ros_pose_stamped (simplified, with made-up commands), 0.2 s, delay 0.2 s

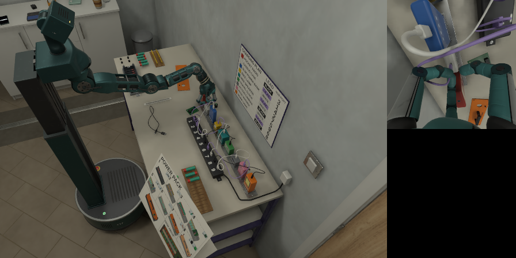R 724 -36 95, 6 -3 -100, -69 72 -6, 11, tips 0 -5 139, 22 13 134, -9 5 142. Base. Camera 221 -1145 1298, 22 60 -77, 94 -34 1
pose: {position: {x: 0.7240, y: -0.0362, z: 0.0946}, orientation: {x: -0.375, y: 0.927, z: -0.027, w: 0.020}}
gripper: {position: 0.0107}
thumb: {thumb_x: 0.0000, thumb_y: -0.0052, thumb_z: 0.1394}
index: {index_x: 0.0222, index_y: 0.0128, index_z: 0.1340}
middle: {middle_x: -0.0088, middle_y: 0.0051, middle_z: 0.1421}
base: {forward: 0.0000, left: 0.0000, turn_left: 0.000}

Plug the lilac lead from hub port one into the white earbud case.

pose: {position: {x: 0.7230, y: -0.0359, z: 0.0922}, orientation: {x: -0.362, y: 0.931, z: -0.027, w: 0.020}}
gripper: {position: 0.0000}
thumb: {thumb_x: 0.0000, thumb_y: 0.0029, thumb_z: 0.1336}
index: {index_x: 0.0227, index_y: 0.0125, index_z: 0.1341}
middle: {middle_x: 0.0044, middle_y: -0.0030, middle_z: 0.1323}
